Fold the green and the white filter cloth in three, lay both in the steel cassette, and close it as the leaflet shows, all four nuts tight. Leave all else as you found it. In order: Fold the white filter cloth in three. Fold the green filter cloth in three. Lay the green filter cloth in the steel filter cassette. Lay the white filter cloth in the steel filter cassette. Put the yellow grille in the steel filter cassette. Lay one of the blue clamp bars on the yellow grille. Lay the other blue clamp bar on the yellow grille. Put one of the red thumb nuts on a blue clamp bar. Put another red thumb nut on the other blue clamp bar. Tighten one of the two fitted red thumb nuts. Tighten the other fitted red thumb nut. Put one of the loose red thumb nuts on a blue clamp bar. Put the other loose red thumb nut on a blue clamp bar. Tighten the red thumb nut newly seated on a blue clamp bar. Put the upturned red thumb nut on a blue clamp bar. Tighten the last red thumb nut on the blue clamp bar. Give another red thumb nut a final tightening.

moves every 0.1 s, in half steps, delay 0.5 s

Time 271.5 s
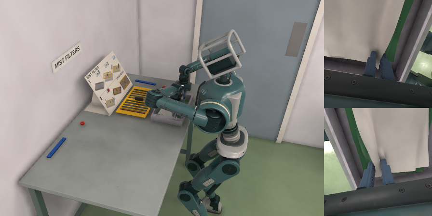C534 R540786688496599488404500528016e605723735 L527787643503599511596500472012e492709572

R518472495500500500508 L519470496500500500508
R511458496 L512458499
R505446498500500500508 L505446498499500497508
R502434501 L498434499
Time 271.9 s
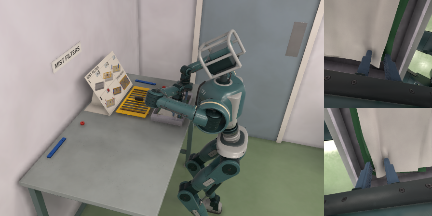C534 R543786687496599488404500527028e608723735 L529786642503599511596500472028e493709573

R500432500 L497430501500500500500
R500454500 L500454500
hold
L500500500
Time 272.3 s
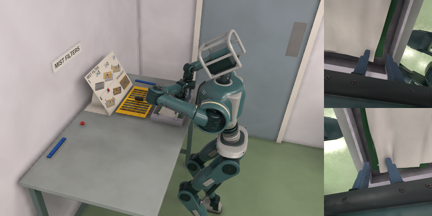C534 R546780686496599488404499528036e612722734 L533780641503599512596501472036e494704573

hold
hold
hold
R465502500502480501500 L487500466
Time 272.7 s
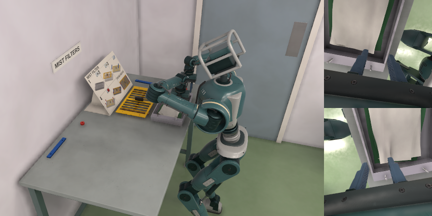C534 R547768686496599488404499528044e612721734 L533768641503599512596500472044e494699570

R430502500504460502500 L472498431
R405502497504448502500 L459498405
R397502496504444502500e389482499 L457498395
R393502499505440502500e387478489 L457498394
R391502500507438503500 L458498392
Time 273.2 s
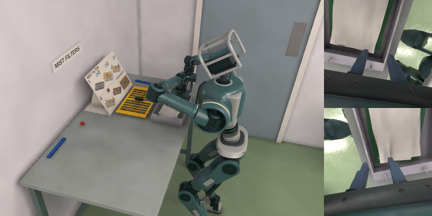C534 R547767686496599488404500528044e612721734 L533768641503599511596500472044e495699570

R392502498505440502500 L456500391e519512368
R392502498505440504500 L457498394e531512367
R393502499505440504500 L457498394498500499500e543520368
R393504501505438504500 L456498391e557526372
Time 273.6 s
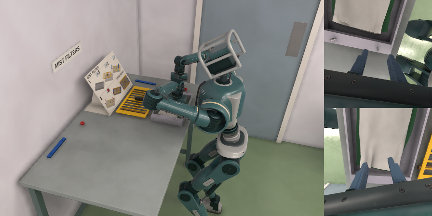C534 R529768686499599489400498494044e591719735 L526767623503599512596500472044e491699551

R391502500505440504500 L456498393e567530379
R391502500505440504500 L457498395e575532391
R391502500505440502500 L461498402498500499500e575530409
R394504501505442502496 L466498415
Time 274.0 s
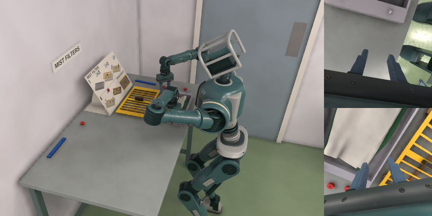C534 R506769685501600493412498452044e569716730 L517767601503599512596501472044e494701523

R419518501505454504500 L479498449
R449528501503470503500
R477522503501486503500
R490510502 L499500502
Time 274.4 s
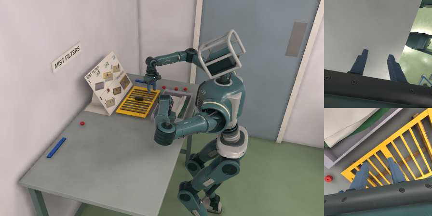C534 R484770685502600496441498419044e551716720 L508766578503599512596500472044e508708497

hold
hold
hold
hold
